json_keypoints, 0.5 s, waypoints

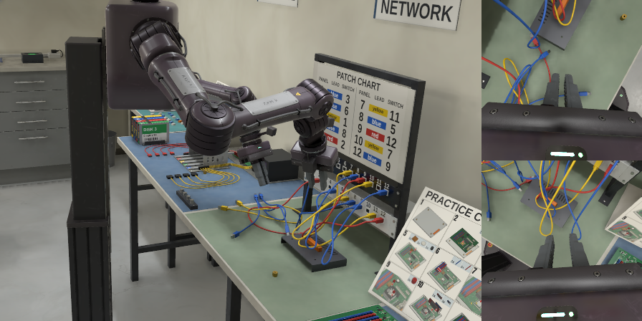R 493 -249 283, 27 32 -91, 77 -64 0, 23. L 420 48 180, 27 -35 -90, -80 -61 -1, 8. Base. Camera 15 -1594 805, 19 93 -31, 98 -18 4
{"right": {"points": [460.1, -287.9, 392.0, 476.2, -235.2, 283.3, 509.2, -262.6, 283.4]}, "left": {"points": [387.2, 89.4, 287.7, 408.9, 39.3, 180.0, 431.0, 56.1, 180.2]}, "base": [0.0, 0.0, 0.000]}

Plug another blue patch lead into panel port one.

{"right": {"points": [459.9, -288.0, 392.2, 476.0, -235.4, 283.4, 509.0, -262.7, 283.5]}, "left": {"points": [427.3, 71.5, 269.7, 416.5, 30.7, 156.4, 445.3, 32.5, 156.7]}, "base": [-0.1, 0.0, 0.000]}
